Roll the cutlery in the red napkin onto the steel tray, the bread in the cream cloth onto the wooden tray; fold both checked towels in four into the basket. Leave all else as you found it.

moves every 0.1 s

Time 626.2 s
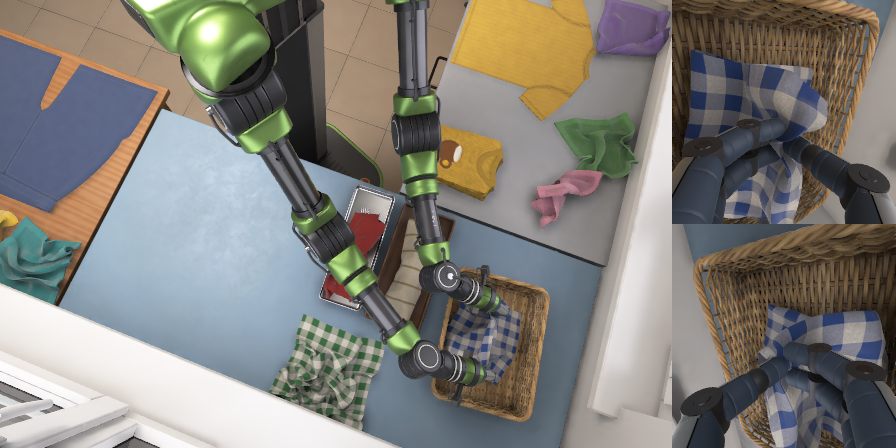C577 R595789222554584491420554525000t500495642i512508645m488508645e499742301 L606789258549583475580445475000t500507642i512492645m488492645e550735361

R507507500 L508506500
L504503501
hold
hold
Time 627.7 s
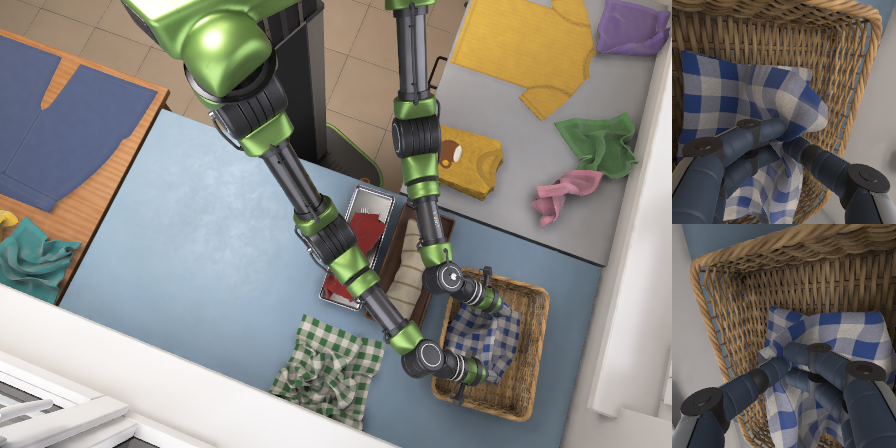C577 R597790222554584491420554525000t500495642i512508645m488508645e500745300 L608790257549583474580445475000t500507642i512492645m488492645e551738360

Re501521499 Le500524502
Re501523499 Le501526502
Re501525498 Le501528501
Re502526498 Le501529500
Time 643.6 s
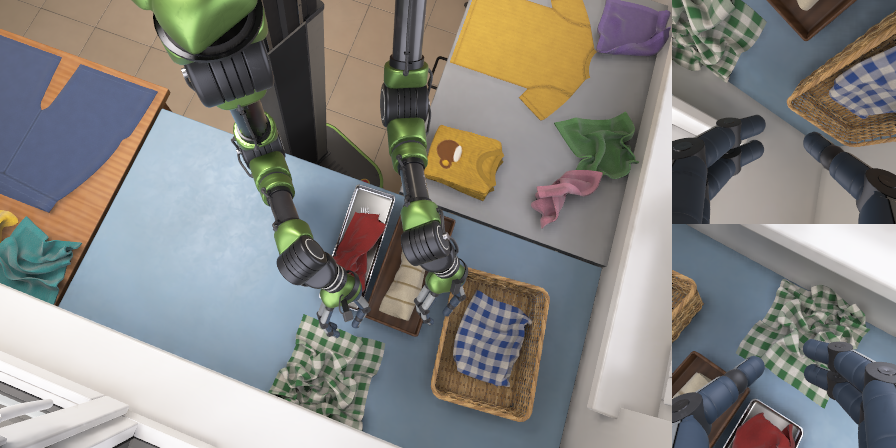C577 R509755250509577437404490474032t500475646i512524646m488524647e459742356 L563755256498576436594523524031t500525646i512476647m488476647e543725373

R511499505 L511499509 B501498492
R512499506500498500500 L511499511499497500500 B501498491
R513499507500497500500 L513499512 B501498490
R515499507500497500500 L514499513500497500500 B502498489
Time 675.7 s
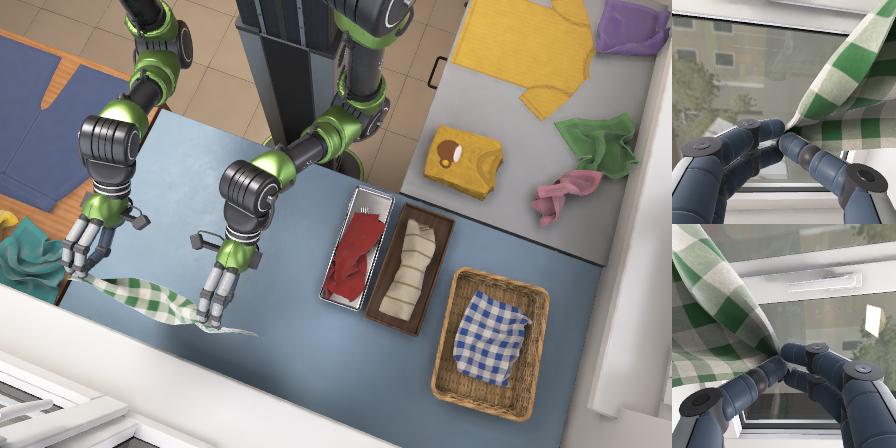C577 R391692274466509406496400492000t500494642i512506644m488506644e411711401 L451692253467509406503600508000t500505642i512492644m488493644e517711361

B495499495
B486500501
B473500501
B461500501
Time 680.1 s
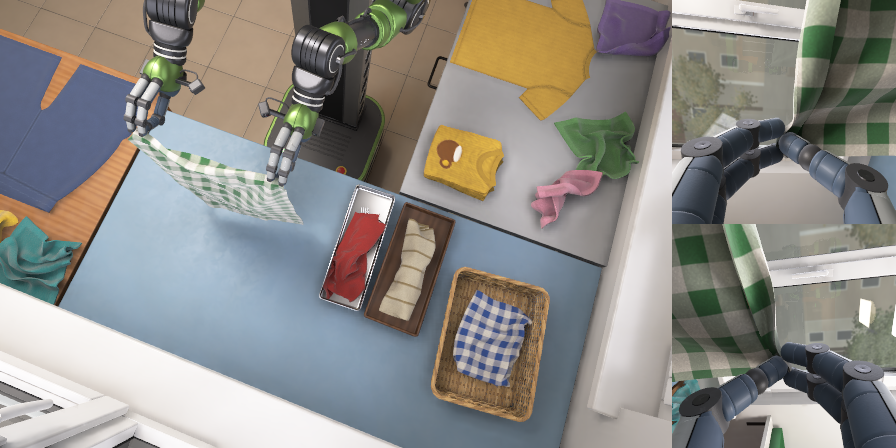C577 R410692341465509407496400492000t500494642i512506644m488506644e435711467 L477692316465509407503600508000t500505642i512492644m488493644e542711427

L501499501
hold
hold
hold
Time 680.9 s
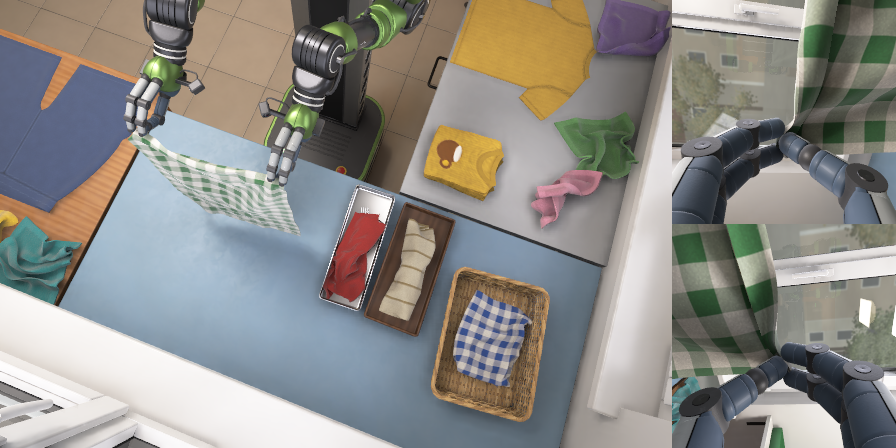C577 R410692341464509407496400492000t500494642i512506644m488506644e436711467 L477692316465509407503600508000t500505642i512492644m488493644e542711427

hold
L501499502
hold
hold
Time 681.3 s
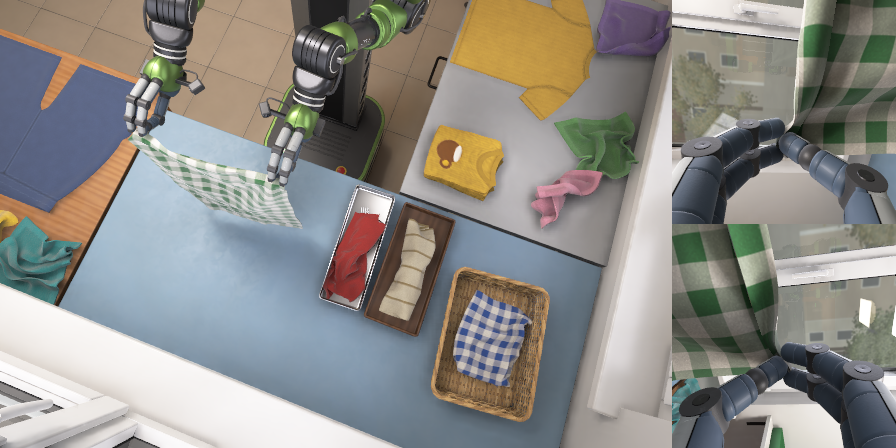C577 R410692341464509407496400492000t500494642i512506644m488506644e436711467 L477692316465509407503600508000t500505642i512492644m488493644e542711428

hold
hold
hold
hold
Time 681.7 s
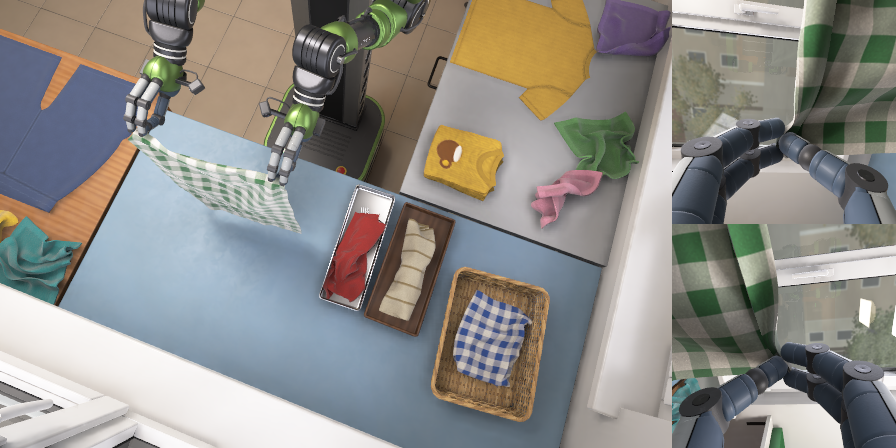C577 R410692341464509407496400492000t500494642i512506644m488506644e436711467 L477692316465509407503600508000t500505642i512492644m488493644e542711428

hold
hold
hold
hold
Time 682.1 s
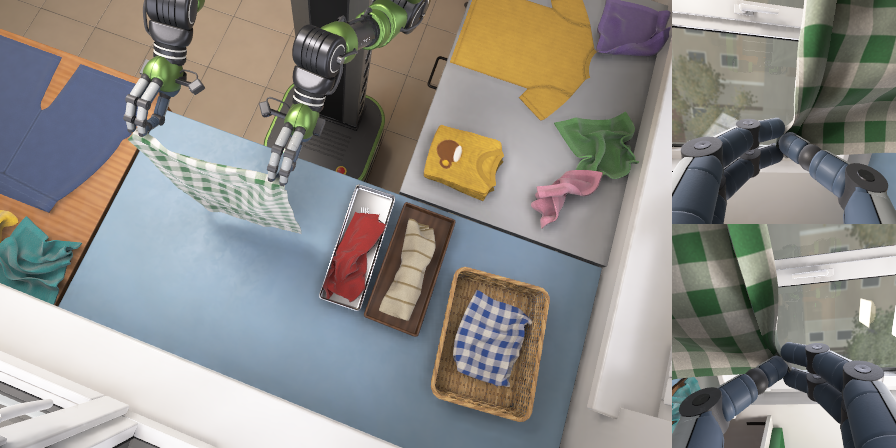C577 R410692341464509407496400492000t500494642i512506644m488506644e436711467 L477692316465509407503600508000t500505642i512492644m488493644e542711428

hold
hold
hold
hold
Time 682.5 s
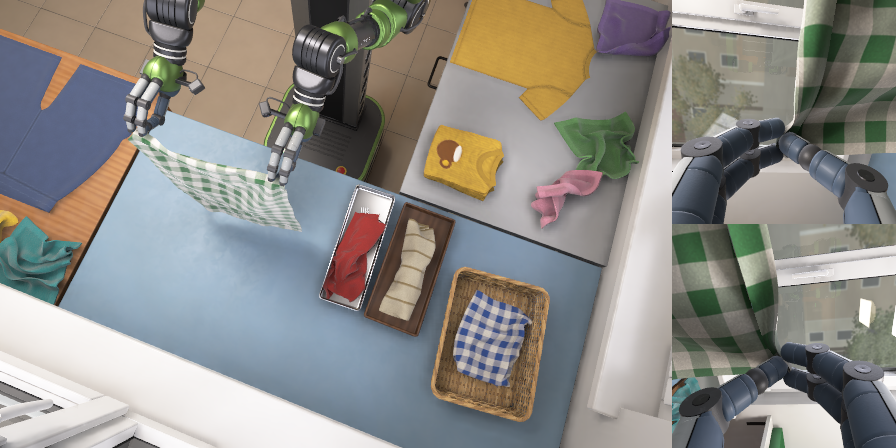C577 R410692341464509407496400492000t500494642i512506644m488506644e436711467 L477692316465509407503600508000t500505642i512492644m488493644e542711428

hold
hold
hold
hold
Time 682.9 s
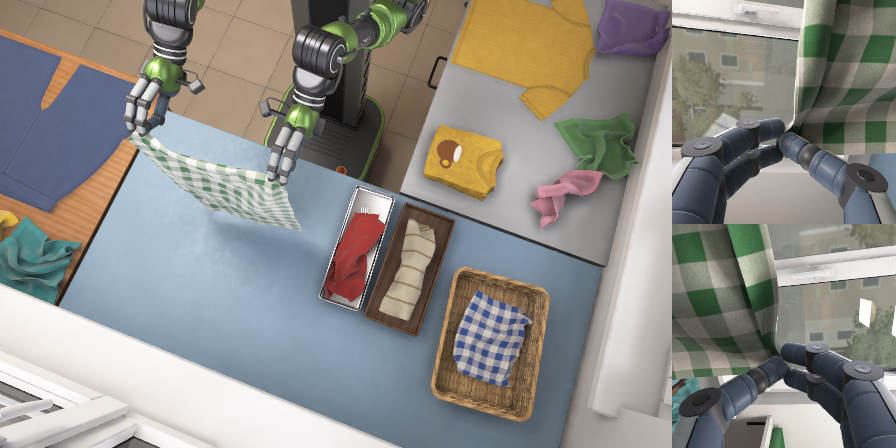C577 R410692341464509407496400492000t500494642i512506644m488506644e436711467 L477692316465509407503600508000t500505642i512492644m488493644e542711428

hold
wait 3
R501501501 L500501500
R500503501 L500503500
R500507501 L500507499
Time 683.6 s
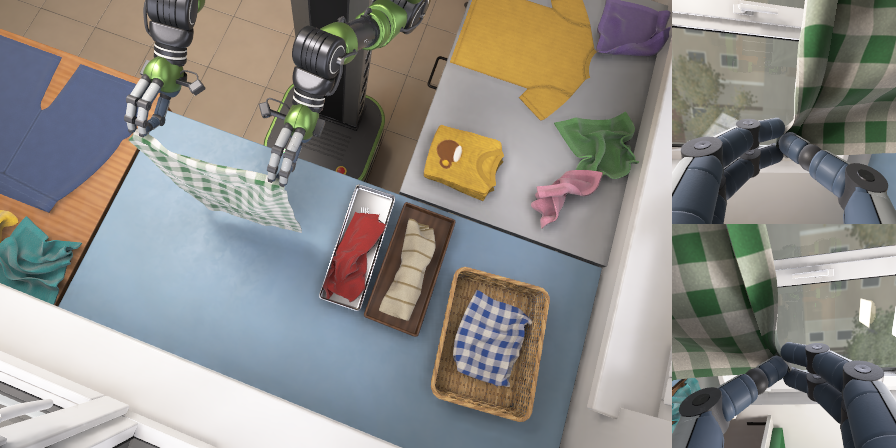C577 R411693341464509407496400492000t500494642i512506644m488506644e436711467 L477693316465509407503600508000t500505642i512492644m488493644e542711428

R499511500 L501511498
R498515500501500500500 L501515497501500500500
R497518499 L500518496
R497519498 L499520495501501500500
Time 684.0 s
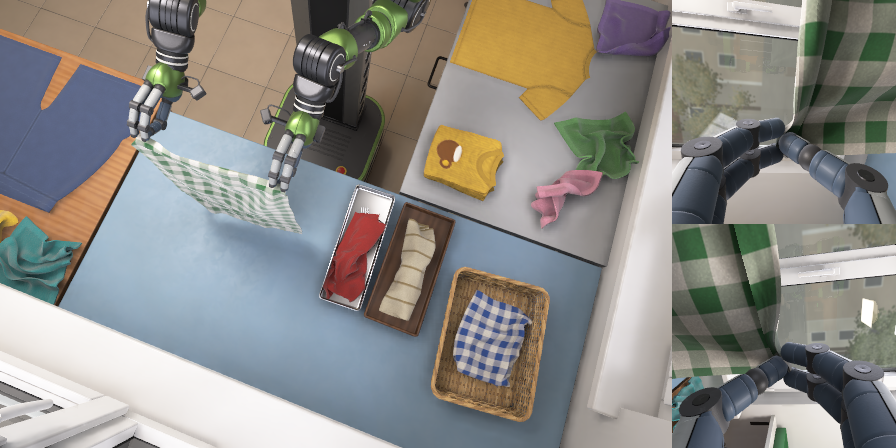C577 R410698340464510407496400491000t500494642i512506644m488506644e436711469 L477698315465510407503600509000t500505642i512492644m488493644e543711428

R496519496501500500500 L499520493
R495518492 L498519490501501499500
R494517489501500500500 L496518487
R494517485501500500500 L494516484501500499500
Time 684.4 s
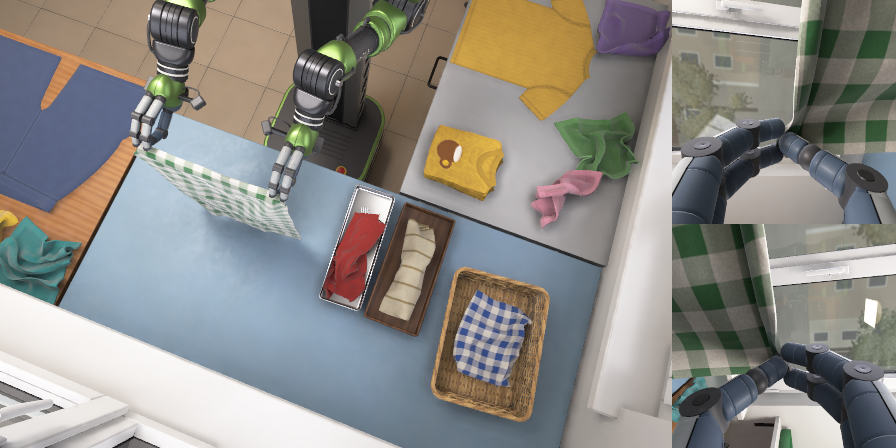C577 R408704338464510407496401490000t500494642i512506644m488506644e436711468 L476704311464511407504599510000t500505642i512492644m488493644e542711428

R493516482 L493516482
R493516481501500500500 L493515481501500500500
R493516481502500499500 L493516481501500500500
R493516481 L493517481
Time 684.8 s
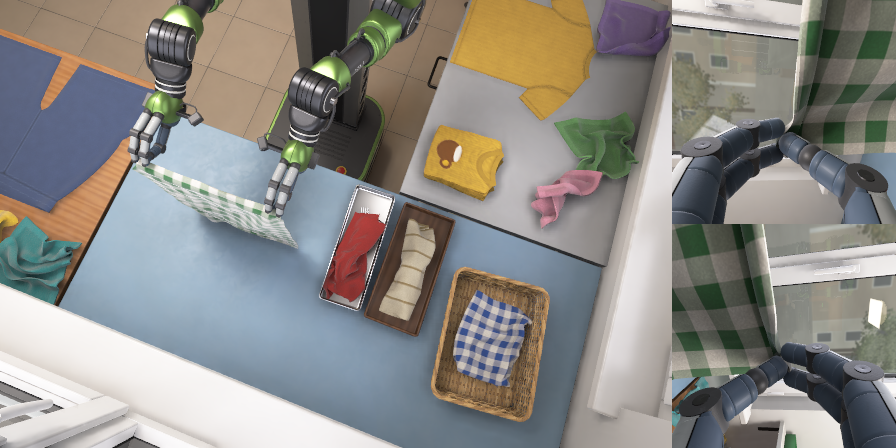C577 R406709331465512407496401489000t500494642i512506644m488506644e435711464 L474709305464512407504599511000t500505642i512492644m488493644e539711424

R493518482 L493518481501500500500
R493518482501500500500 L493518482501500499500
R493520482501500500500 L493519482
R493519481501500500500 L493520482502500499500
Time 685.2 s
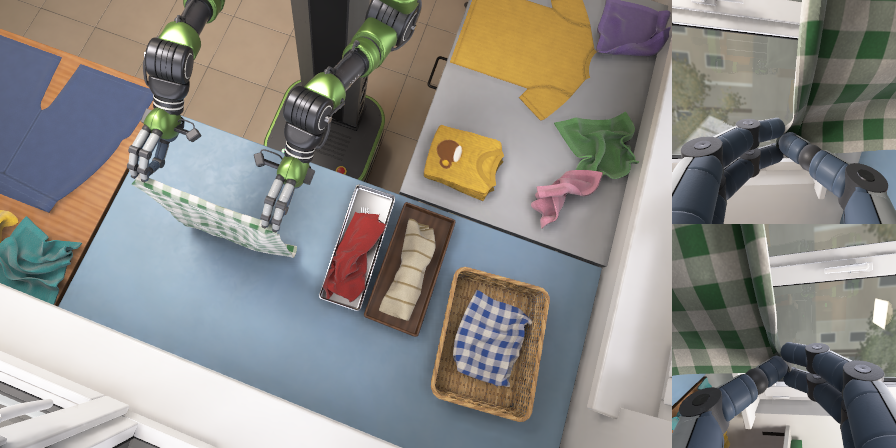C577 R403715325464513407495401488000t500494642i512506644m488506644e435711458 L472715299464513407505599512000t500505642i512492644m488493644e536711420

R493520482 L493520482
R493520482501500499500 L493520482
R493520482 L494520482501500500500
R493520482502500499500 L494520482501500500500
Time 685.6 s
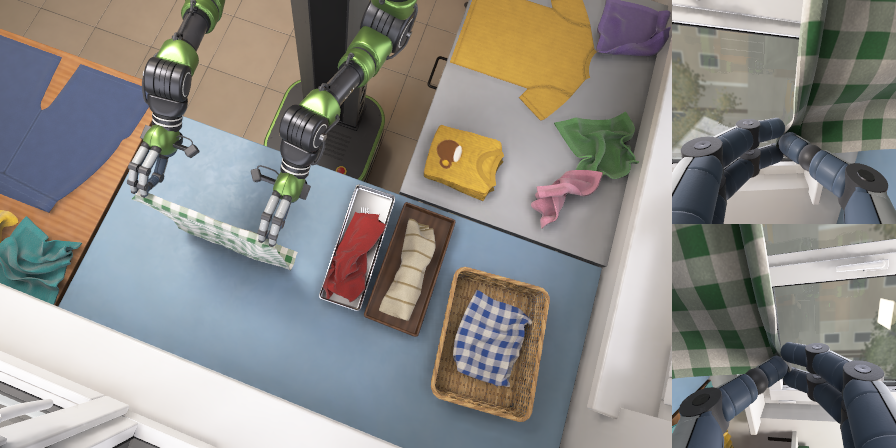C577 R401722319465514408495401487000t500494642i512506644m488506644e434711453 L469722293464514408505599513000t500505642i512492644m488493644e534711415

R493519482 L494520482
R493520482 L493520482501500499500
R493520482501500500500 L493520481501500499500
R493520482501500500500 L493520482
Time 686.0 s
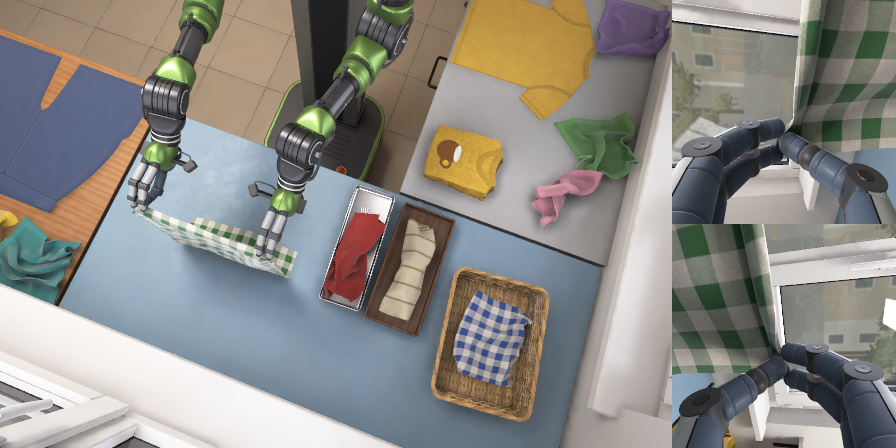C577 R399727314465515408494401486000t500494642i512506644m488506644e433710447 L467727287465515408506599514000t500505642i512492644m488493644e531710410

R493520482 L493519482501500500500
R493520482501500499500 L493520482502500500500
R493519482501500499500 L493519482
R493520482 L494520482
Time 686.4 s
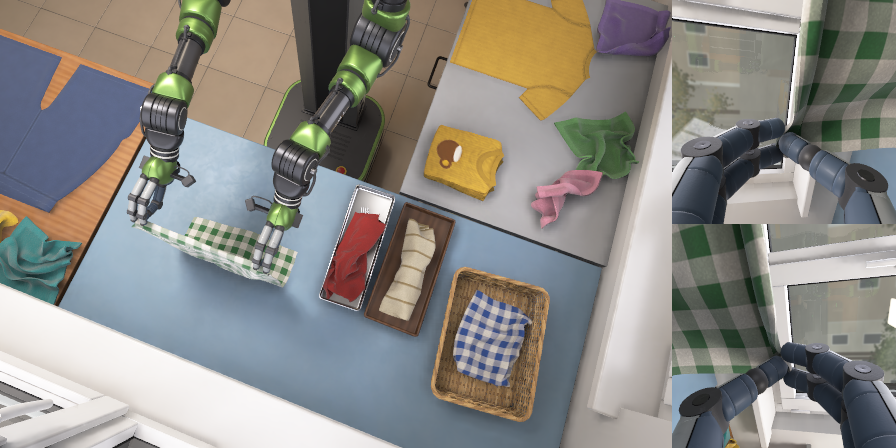C577 R396735307465517408494401485000t500494642i512506644m488506644e431709441 L464735280465517408506599516000t500505642i512492644m488493644e528709404

R493519482502500500500 L494519482501500499500
R493520482 L494520482
R493519483 L493519482501500499500
R493519483501500499500 L493519483
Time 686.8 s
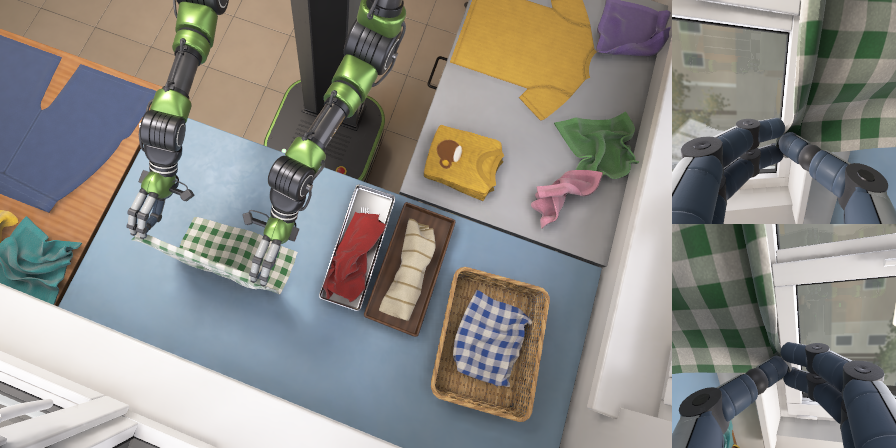C577 R394741301465518408494402483000t500494642i512506644m488506644e430707435 L462741274465518408507598517000t500505642i512492644m488493644e524707398

R493519483 L494519483502500500500
R493519483501500499500 L494519483
R494520483 L494519483
R494520483502500500500 L493520483501500499500
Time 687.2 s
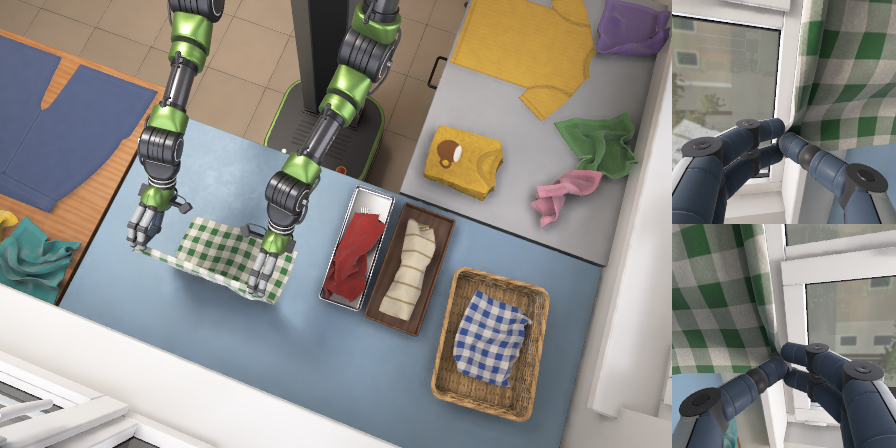C577 R392747296465519408493402482000t500494642i512506644m488506644e428704428 L460747269465519408507598518000t500505642i512492644m488493644e521704392

R494519483 L493519483501500499500
R493519483 L493519483
R493519483501500499500 L494519483502500499500
R493519483501500499500 L494520483
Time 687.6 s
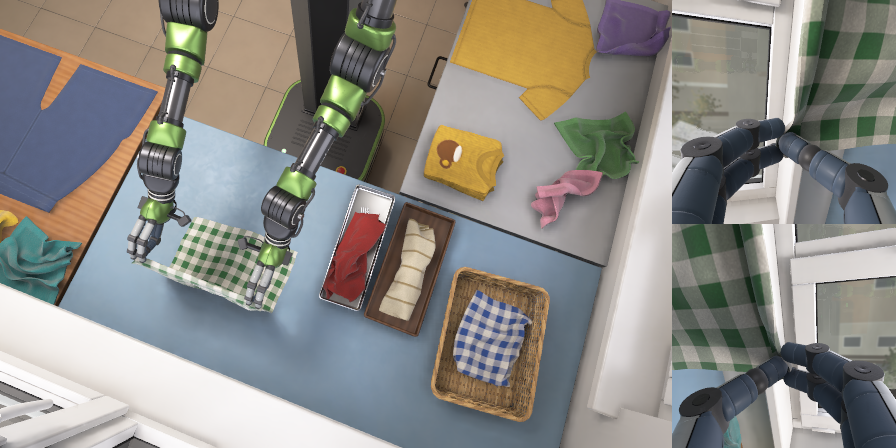C577 R390753290465520409493402481000t500494642i512506644m488506644e426700419 L458753264465520409507598519000t500505642i512492644m488493644e517700384

R494519483502500499500 L494519483
R494518484 L494518484
R495515486 L495515486501500500500
R496511490 L496511490
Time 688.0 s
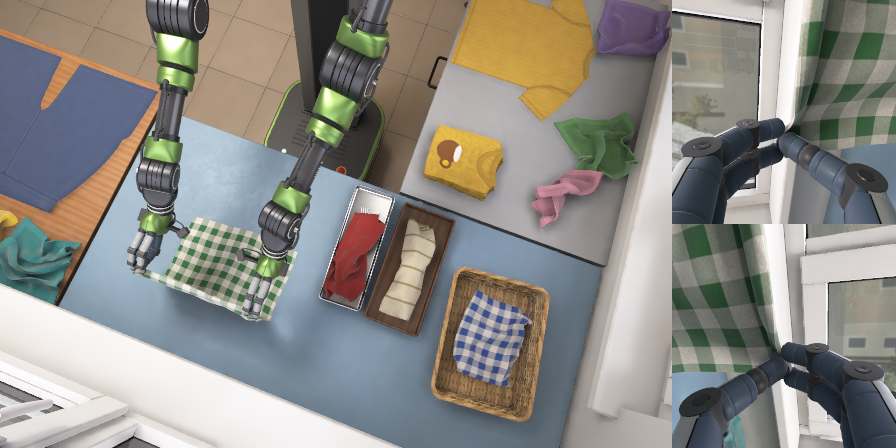C577 R388760284465522409492402480000t500494642i512506644m488506644e423694409 L456760258465521409508598520000t500505642i512492644m488493644e512693374

R498507494 L498507494
R499503498 L499503498501500500500
hold
hold
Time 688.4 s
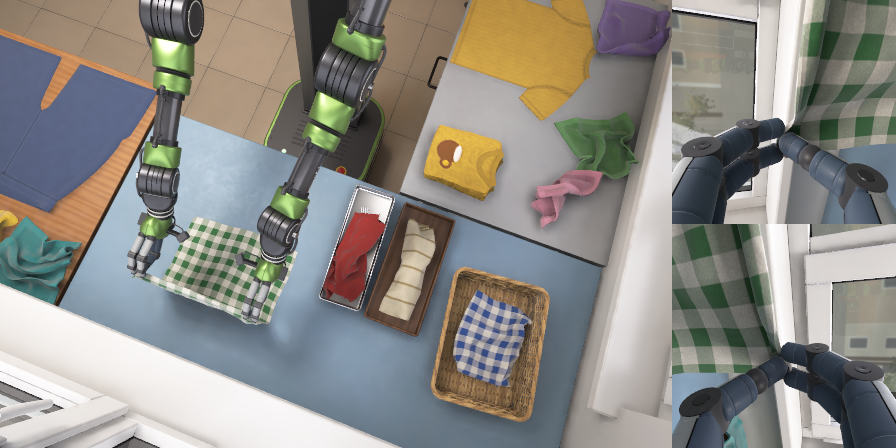C577 R387762282465522409492402479000t500494642i512506644m488506644e422690404 L455762256465522409508597521000t500505642i512492644m488493644e509689370

hold
hold
hold
hold
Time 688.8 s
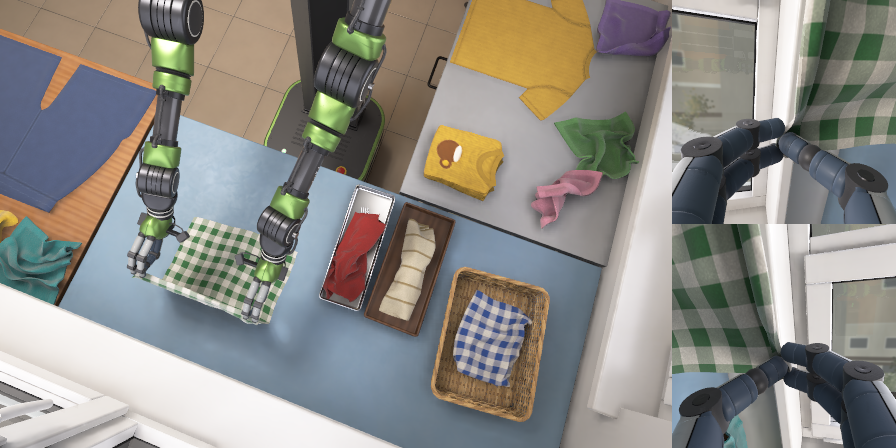C577 R387762282465522409492402479000t500494642i512506644m488506644e422690403 L455762256465523409508597521000t500505642i512492644m488493644e509689369

hold
hold
hold
R501499503 L502499503 B502500500
R501499505 L502499505 B503500500
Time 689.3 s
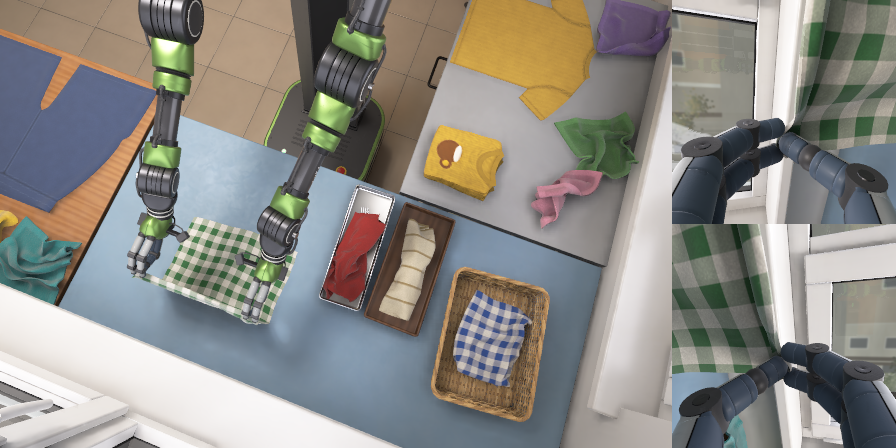C577 R387762282465522409492402479000t500494642i512506644m488506644e422690403 L455762256465523409508597521000t500505642i512492644m488493644e509689369

R502499506 L503499506 B504500500
R503499507 L503499507 B505500500
R503498509 L503498509 B507500500
R504499511 L504498510 B508500500
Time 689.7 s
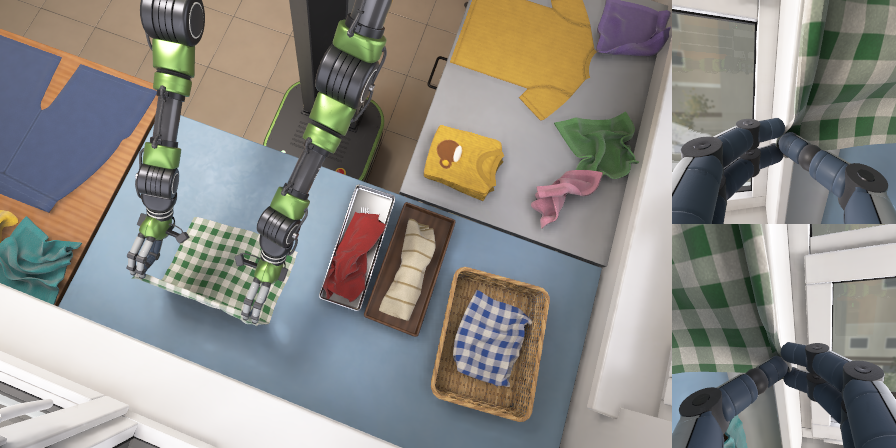C577 R387762282465522409492403479000t500494642i512506644m488506644e422692404 L455762255465523409508597521000t500505642i512492644m488493644e510692370

R504499512 L504498511 B508500500
R505499513 L505499513 B509500500
R506498514 L506499515 B511500500
R506498516 L506499516 B512500500
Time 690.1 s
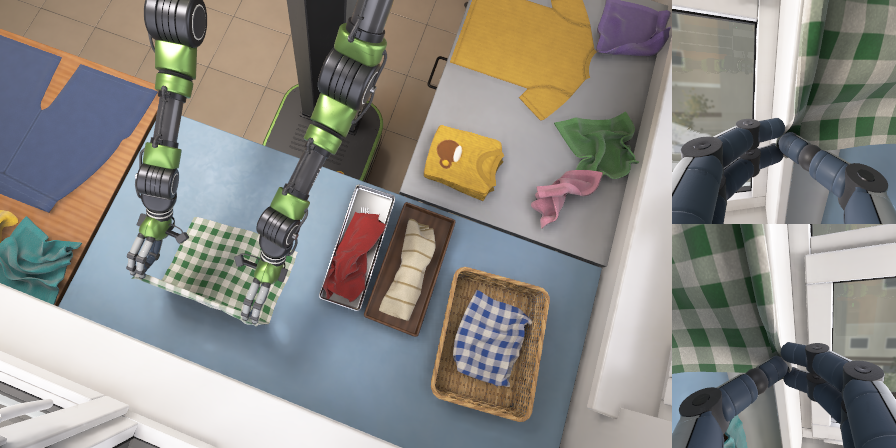C577 R387762282465522409492403479000t500494642i512506644m488506644e422696406 L455762255465523409508597521000t500505642i512492644m488493644e511696371

R506499516 L506499516 B512500500
R506499517 L506499517 B513500500
R507499519 L507498519 B514500500
R507499520 L507498520 B515500500
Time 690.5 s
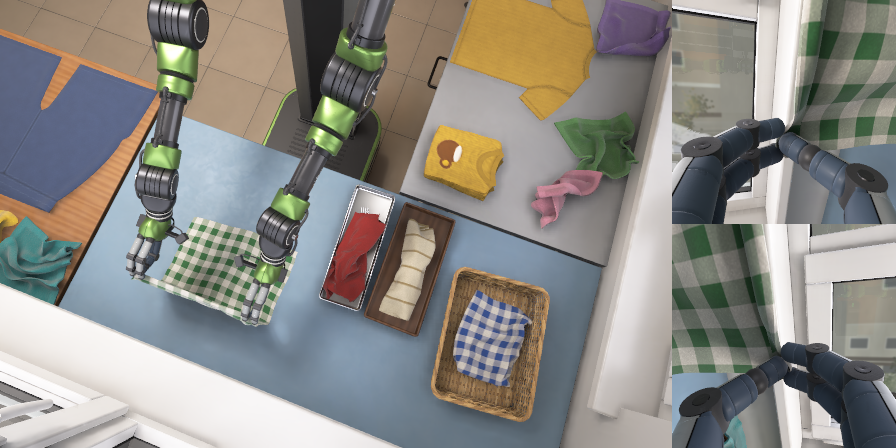C577 R387762281465522409492403479000t500494642i512506644m488506644e422700407 L455762255465523409508597521000t500505642i512492644m488493644e512700372

R508499520 L508499520 B515500500
R508499521 L508499521 B516500500
R508499521 L508499521 B516500500
R508499522 L508499522 B517500500
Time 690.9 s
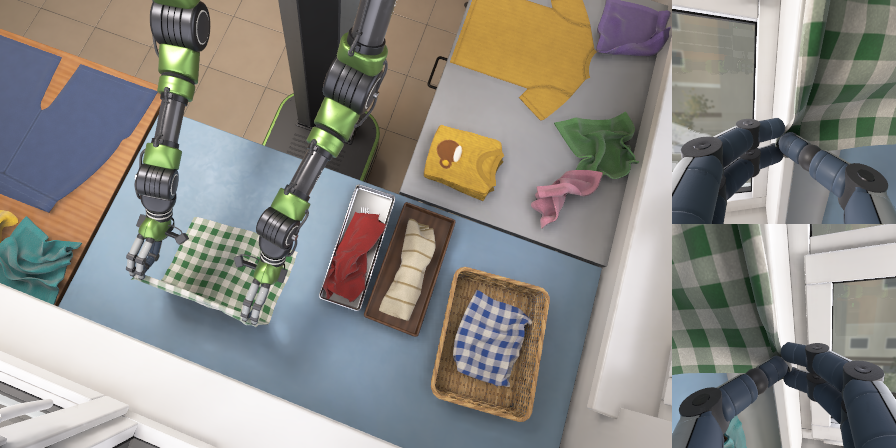C577 R387762281465522409492403479000t500494642i512506644m488506644e421704408 L455762255465523409508597521000t500505642i512492644m488493644e513704373

R508499523 L509500523 B517500500
R508499523 L509499523 B517500500
R508499523 L509499523 B517500500
R509499523 L509499523 B518500500
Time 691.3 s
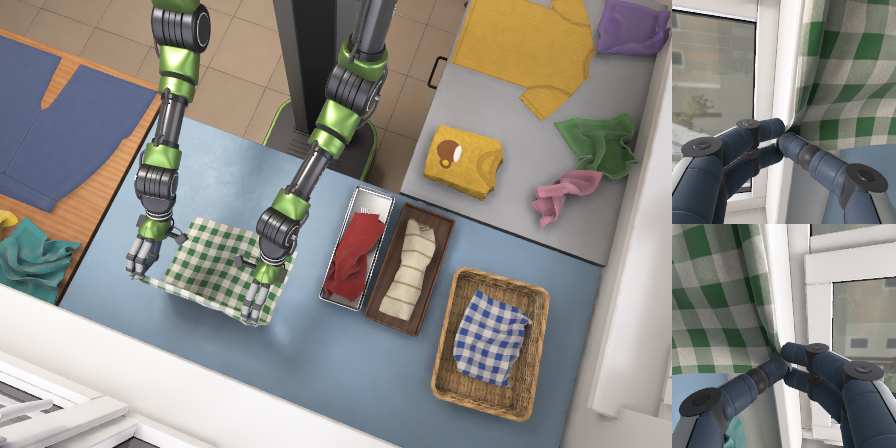C577 R386762281465522409492403479000t500494642i512506644m488506644e420707409 L455762255465523409508597521000t500505642i512492644m488493644e515707373

R509499523 L509499523 B518500500
R509499522 L509499522 B517500500
R508499522 L508499522 B516500500
R508499523 L508499523 B516500500
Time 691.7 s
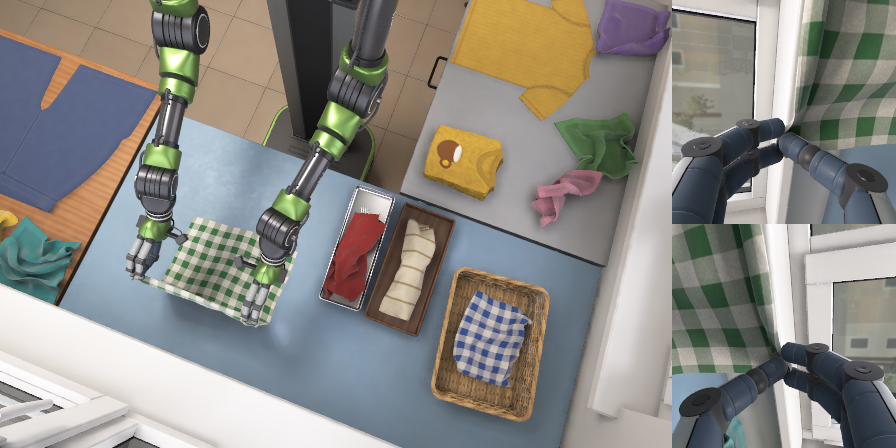C577 R386762281465522409492403479000t500494642i512506644m488506644e420709410 L455762254465523409508597521000t500505642i512492644m488493644e516709373

R508499523 L508499523 B516500500
R508499522 L508499521 B516500500
R508500520 L508500520 B516500500
R507499519 L507500519 B515500500
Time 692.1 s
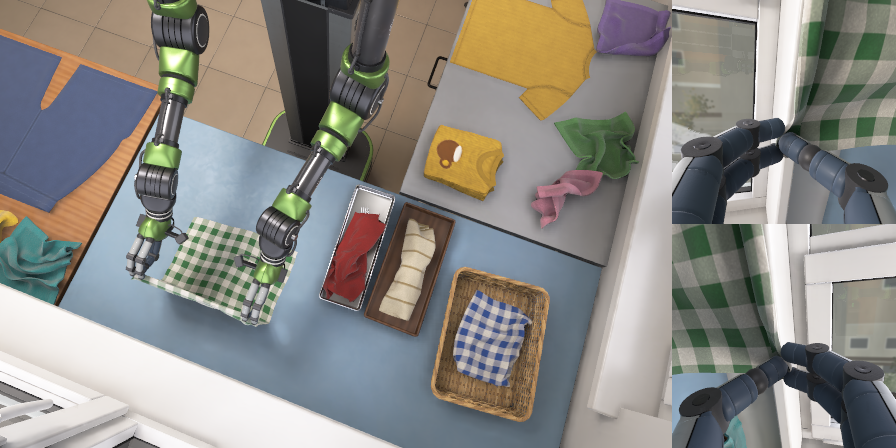C577 R387762281465522409492403479000t500494642i512506644m488506644e419710411 L455762255465523409508597521000t500505642i512492644m488493644e517710373

R507499518 L507499519 B514500500
R507499519 L507499518 B513500500
R507499518 L507499518 B512500500
R506499517 L507499517 B511500500
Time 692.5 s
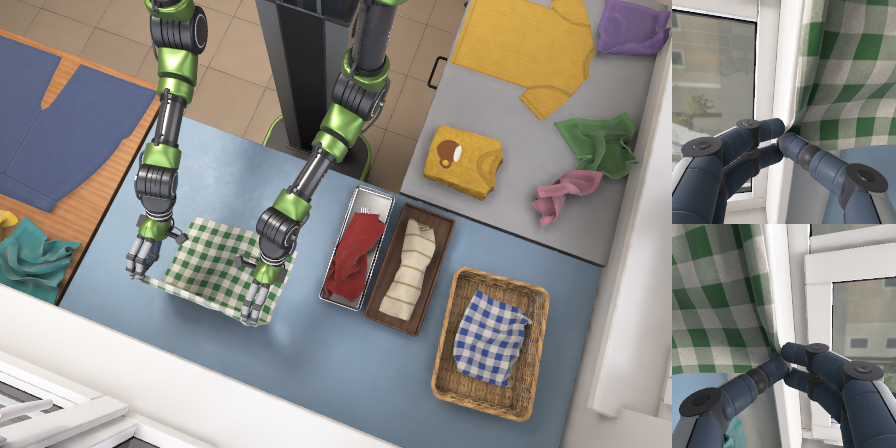C577 R387762281465522409492403479000t500494642i512506644m488506644e418711411 L455762255465523409508597521000t500505642i512492644m488493644e518711373

R505499515 L506499515 B510500500
R505500513 L505499513 B510500500
R505499512 L504499512 B509500500
R504499510 L504499510 B507500500
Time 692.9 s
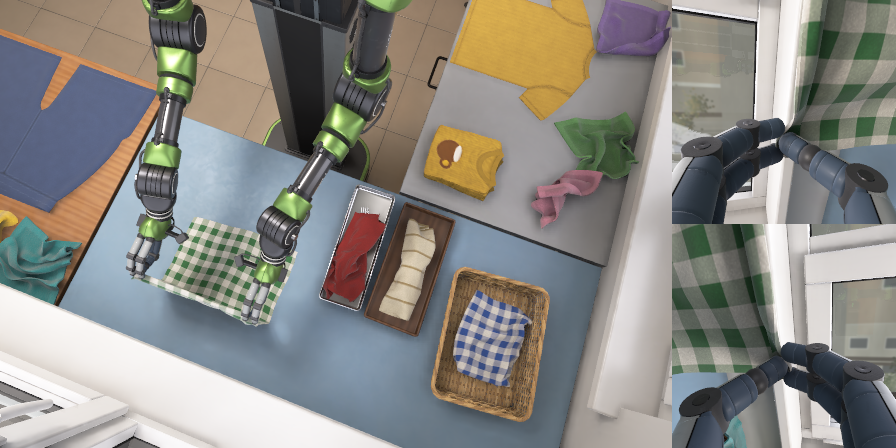C577 R387762281465522409492402479000t500494642i512506644m488506644e417711411 L455762255465523409508597521000t500505642i512492644m488493644e518711372

R504500510 L504500510 B506500500
R503499509 L503499509 B505500500
R503499507 L502498507 B504500500
L502499505
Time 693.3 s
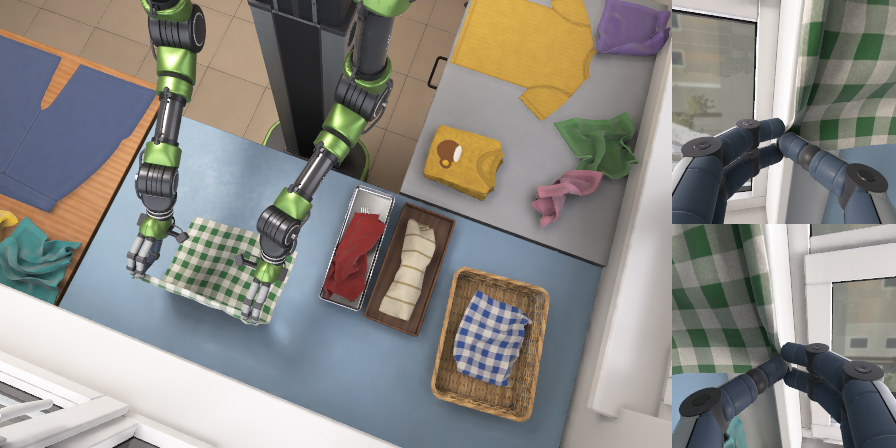C577 R387762282465522409492402479000t500494642i512506644m488506644e416711412 L455762255465523409508597521000t500505642i512492644m488493644e519711373

R501499503 B501500500
hold
hold
hold
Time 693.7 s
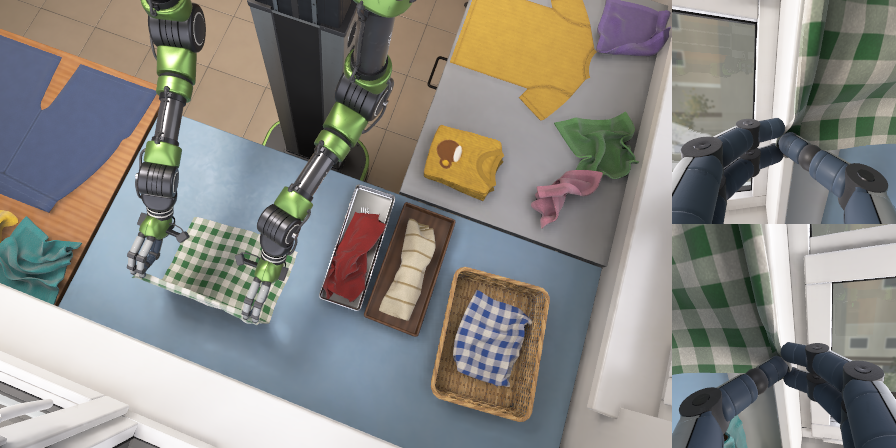C577 R387762282465522409492402479000t500494642i512506644m488506644e416711412 L455762256465523409508597521000t500505642i512492644m488493644e519711373

hold
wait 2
R499502498501500499500 L499502498501500499500
R498505495503500499500 L498505495503500499500
R497509490506500498500 L497509491506500498500
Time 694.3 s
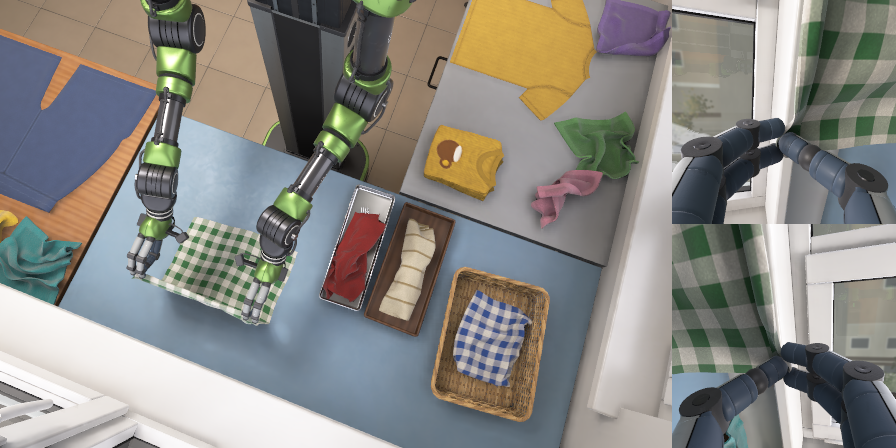C577 R387762282465523409492403479000t500494642i512506644m488506644e416711411 L455762255465523409508597522000t500505642i512492644m488493644e519711372

R496513487509500497500 L496513488508500497500
R496514489510500496500 L496515490510500496500
R498516495511500496500 L498516495511500496500
R501516504512500495500 L502516504511500496500
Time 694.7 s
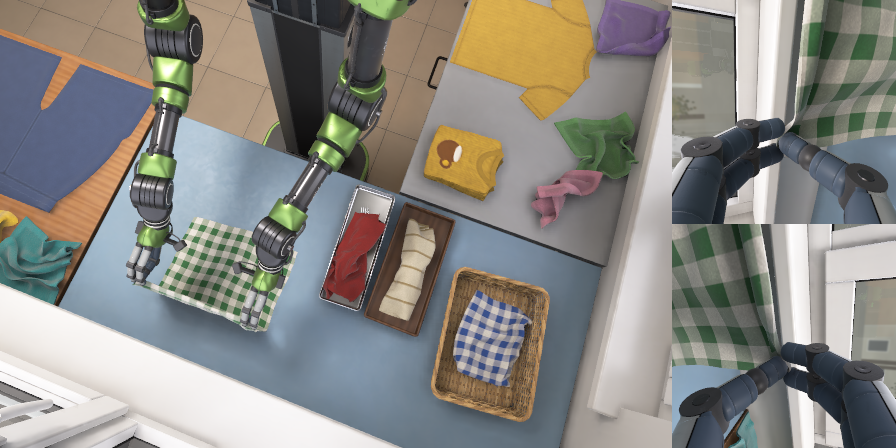C577 R385767278466533412488406469000t500494642i512506644m488506644e415711405 L454767252466534412512594531000t500505642i512492644m488493644e515711367

R504516512512500495500 L505515512512500495500
R507516517512500495500 L507515517512500495500
R507516520512500496500 L507515519512500495500
R508516520512500496500 L507516520512500496500
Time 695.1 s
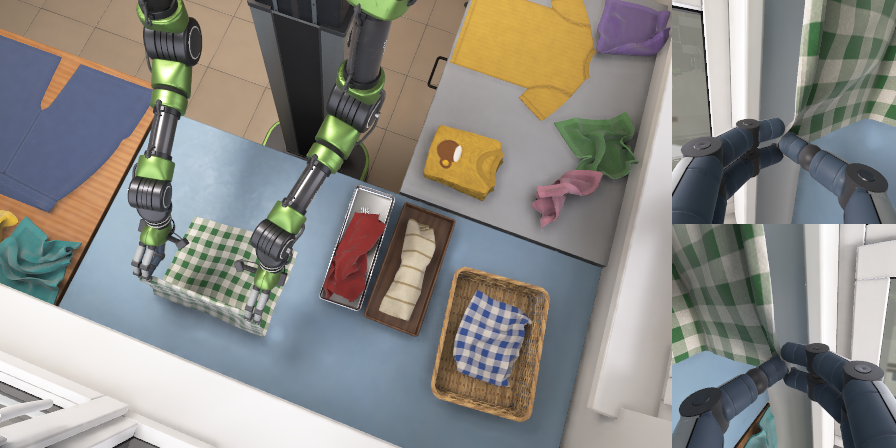C577 R387772281468545416484411458000t500494642i512506644m488506644e415711404 L455772255468545416516590542000t500505642i512492644m488493644e515711366

R507516519512500496500 L507517519512500496500
R507516519512500495500 L507517519512500495500
R507516519512500495500 L508517519512500495500
R507516519512500495500 L507516519512500495500
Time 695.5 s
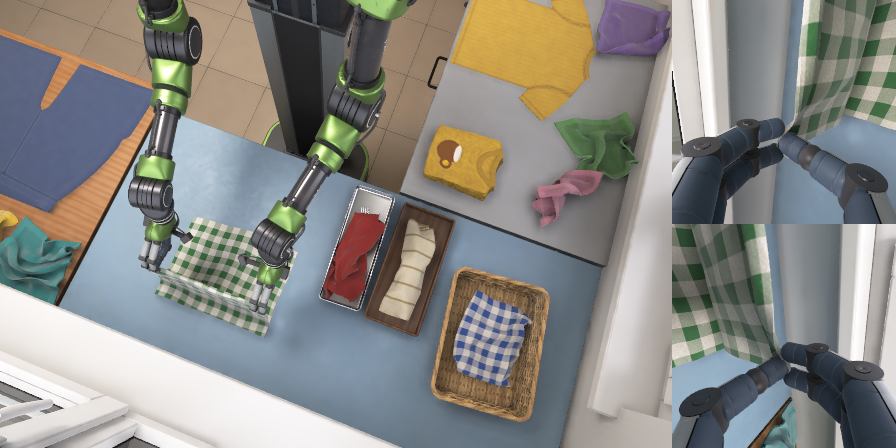C577 R389778287470557423480418447000t500494642i512506644m488506644e415711404 L457778261471556423520583553000t500505642i512492644m488493644e515711366

R507516519512500495500 L507516520512500496500
R507516519512500496500 L507516520512500496500
R507517519512500496500 L508517520513500495500
R508517519513500495500 L508516519513500495500
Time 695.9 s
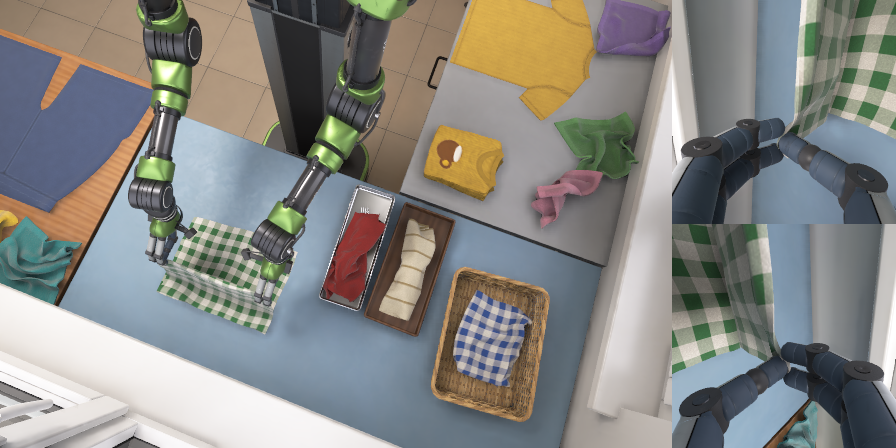C577 R391784294474569432476427436000t500494642i512506644m488506644e415711403 L460784268474569432524573564000t500505642i512492644m488493644e515711365

R507516519513500495500 L507516518513500495500
R507515518513500495500 L507515519513500495500
R506515517513500495500 L507515519513500495500
R506515516514500495500 L507515519514500495500
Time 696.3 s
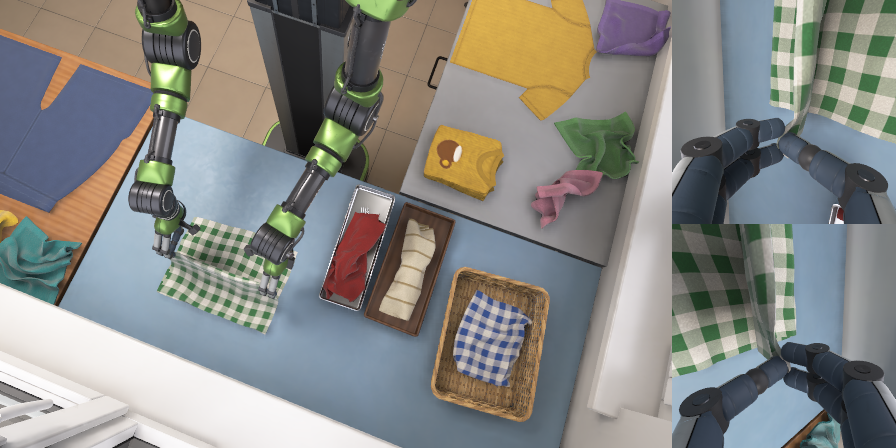C577 R393789299477578441472437428000t500494642i512506644m488506644e415710401 L462789273478578441528563572000t500505642i512492644m488493644e514710364

R506515516514500495500 L507515518514500495500
R506515517514500495500 L507515518514500495500
R506515516514500495500 L507515518514500495500
R506515517514500494500 L507514518514500495500
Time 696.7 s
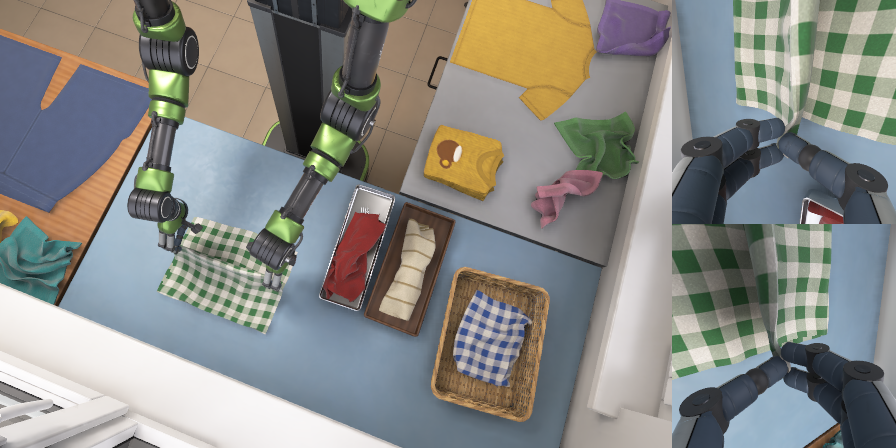C577 R396795305482588455469452418000t500494642i512506644m488506644e414710396 L464794280483588455531548582000t500505642i512492644m488493644e512710360

R506515516514500494500 L507515519514500495500
R506514516514500495500 L507515519514500495500
R506515517514500495500 L507515518514500495500
R507515516514500495500 L507515519514500494500
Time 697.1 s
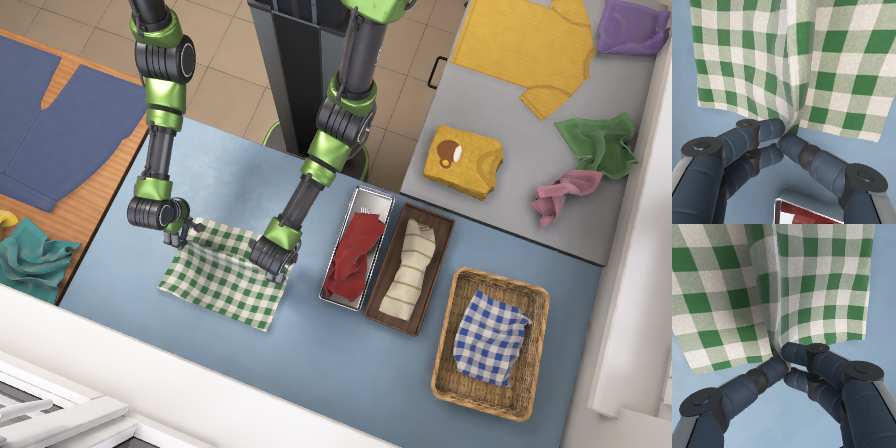C577 R397799309487593467467465413000t500494642i512506644m488506644e413708391 L466799285487593467533536587000t500505642i512492644m488493644e509709356

R506515516513500495500 L507514518513500495500
R505512514511500495500 L506512516511500495500
R504509512509500496500 L505510513509500496500
R503506508 L503506508506500498500
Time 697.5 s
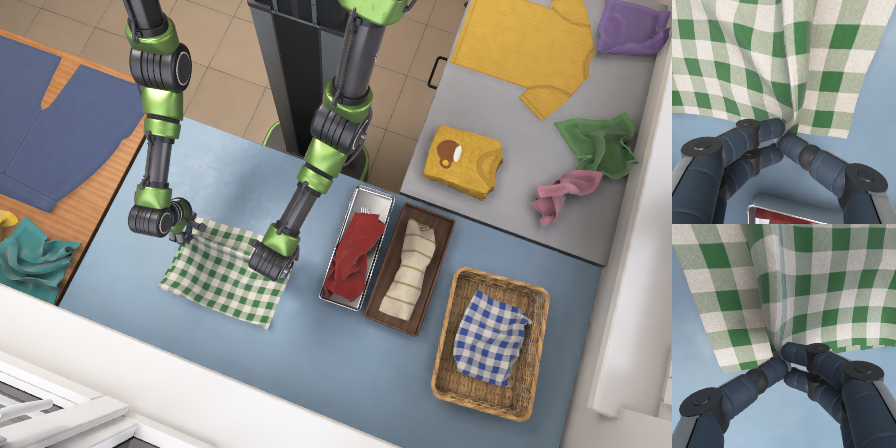C577 R399804314492598480465478409000t500494642i512506644m488506644e411707385 L469804290492598480535522591000t500505642i512492644m488493644e507708352

L502503505
hold
R501499501501500500500
hold
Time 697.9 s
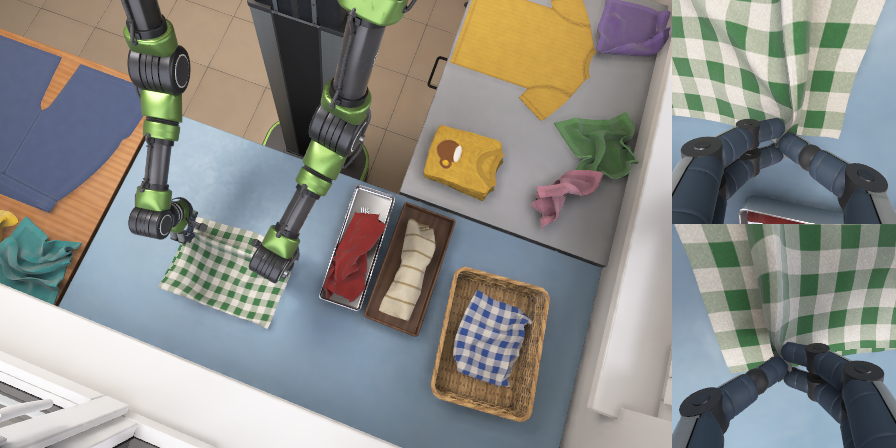C577 R400805316494598483465482408000t500494642i512506644m488506644e411706384 L469805292494598484535517592000t500505642i512492644m488493644e506707351

R500499501
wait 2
R500500501
L500500500
hold
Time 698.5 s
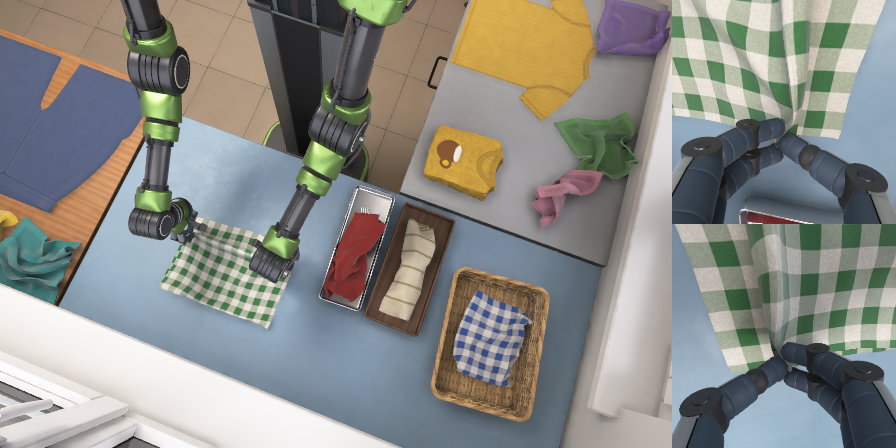C577 R400805316494599484465483408000t500494642i512506644m488506644e411706383 L469805292494598484535517592000t500505642i512492644m488493644e506707351

hold
hold
hold
R501500503502500499500 L501500503502500499500
R502502505504500499500 L502501506504500498500
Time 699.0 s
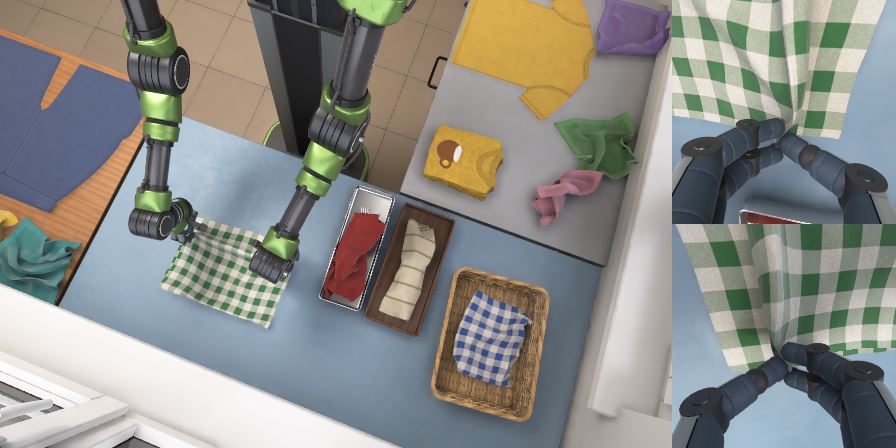C577 R400805316494599485465483408000t500494642i512506644m488506644e411706383 L469805292494599484535517592000t500505642i512492644m488493644e506707350

R503503508507500497500 L503503509507500497500
R504505511510500496500 L504504512510500496500
R504505513511500496500 L504505513512500495500
R505506514512500496500 L504505514513500495500
